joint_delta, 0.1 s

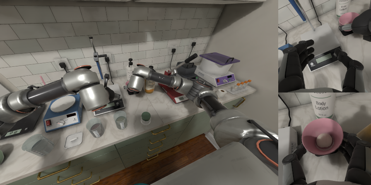R joints 69 35 -66 103 -150 87 -23, 685 -179 55, 73 -13 -67, -17 -98 0, 87, tips 0 -56 145, 23 52 146, 0 48 147, -23 47 147. L joints 83 20 -74 118 -141 97 -34, 563 1 146, 78 -14 -61, -37 -89 -27, 58, tips 0 38 145, 23 -37 146, 0 -37 146, -23 -37 146. Torso joints 666. Camera 130 -29 504, 71 -25 -66, -34 -94 0

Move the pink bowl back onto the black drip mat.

R514499507501514513492485t500510500i500490500m500495500r500496500 L500500500500500500500501t500500500i500500500m500500500r500500500
